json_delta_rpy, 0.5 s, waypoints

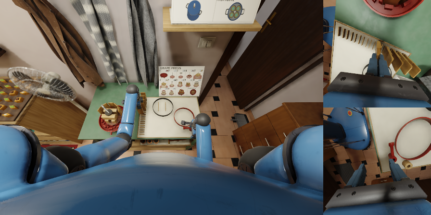R 322 -219 175, 0 0 -100, 100 -3 0, 67. L 531 184 169, 1 0 -100, 97 23 1, 8. Base. Head 0 61. Camera 97 -1 936, 49 0 -87, 0 -100 0

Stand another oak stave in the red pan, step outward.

{"right": {"position": {"x": -0.8, "y": 0.8, "z": 0.0}, "rotation": {"roll": 0.0, "pitch": -0.1, "yaw": 0.0}}, "left": {"position": {"x": -69.1, "y": 71.1, "z": 31.2}, "rotation": {"roll": -2.5, "pitch": 0.4, "yaw": 57.3}, "grip": 0.00}, "base": {"forward": 0.0, "left": 0.4, "turn_left": 0.0}}
